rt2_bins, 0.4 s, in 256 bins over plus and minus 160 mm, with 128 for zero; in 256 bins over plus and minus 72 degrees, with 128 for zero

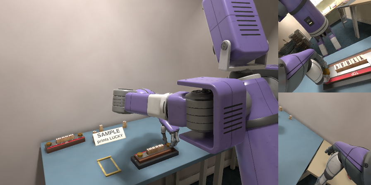R 450 -351 184, 0 0 -100, 100 0 0, 96, tips 15 -12 123, 21 106 124, 4 106 125, -13 107 122. L 404 35 52, 0 -1 -100, 97 24 -1, 18, tips 15 -29 124, 24 -62 125, 6 -62 125, -10 -43 56. Base. Camera -280 579 561, 84 -47 -27, -49 -87 -1

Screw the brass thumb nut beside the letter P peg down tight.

0 128 128 128 128 128 128 0 128 128 128 128 128 128 128 128 128 128 128 128 128 128 128 128 128 46 245 128 128 128 128 128 128 128 128 128 128 128 128 128 128 128
